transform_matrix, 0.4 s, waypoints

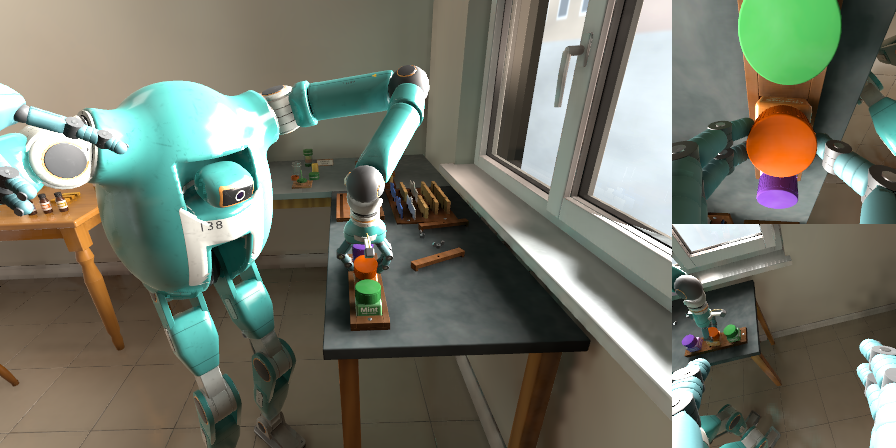R 319 -264 427, 57 52 -64, 59 -80 -13, 126, tips 0 -75 146, 12 74 147, -12 74 147. L 349 214 83, -21 21 -95, -71 -71 0, 48, tips 0 32 145, 12 -33 147, -12 -33 146. Base. Camera 828 -333 523, -66 63 -41, 71 70 -5
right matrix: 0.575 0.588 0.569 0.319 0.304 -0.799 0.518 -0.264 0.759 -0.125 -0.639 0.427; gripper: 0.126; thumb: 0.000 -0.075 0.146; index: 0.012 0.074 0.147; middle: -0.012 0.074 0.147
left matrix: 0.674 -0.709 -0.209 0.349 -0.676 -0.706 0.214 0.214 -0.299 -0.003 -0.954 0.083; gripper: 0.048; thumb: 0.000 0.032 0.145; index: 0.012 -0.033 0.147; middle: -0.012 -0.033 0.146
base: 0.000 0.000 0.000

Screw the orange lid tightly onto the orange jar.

right matrix: 0.577 0.586 0.569 0.319 0.303 -0.801 0.517 -0.265 0.758 -0.125 -0.640 0.428
left matrix: 0.679 -0.709 -0.189 0.349 -0.685 -0.705 0.186 0.213 -0.266 0.003 -0.964 0.083; gripper: 0.033; thumb: 0.000 0.010 0.139; index: 0.012 -0.014 0.143; middle: -0.012 -0.015 0.143
